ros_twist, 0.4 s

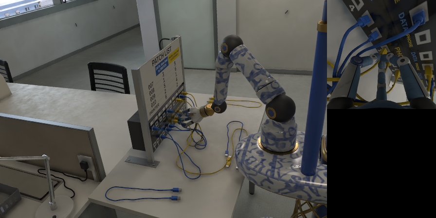R 577 -177 93, 89 -1 -46, 22 -87 45, 0, tips 0 -10 145, 4 2 143, -8 5 145. Base. Camera -5 1121 938, 41 -78 -47, -91 -40 -12

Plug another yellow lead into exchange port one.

twist: {linear: {x: 0.013, y: -0.001, z: 0.000}, angular: {x: 0.00, y: 0.00, z: 0.00}}
gripper: {position: 0.000}
thumb: {thumb_x: 0.000, thumb_y: -0.012, thumb_z: 0.007}
index: {index_x: 0.012, index_y: 0.008, index_z: 0.010}
middle: {middle_x: -0.013, middle_y: 0.008, middle_z: 0.011}
cmd_vel: {linear: {x: 0.000, y: 0.000}, angular: {z: 0.000}}
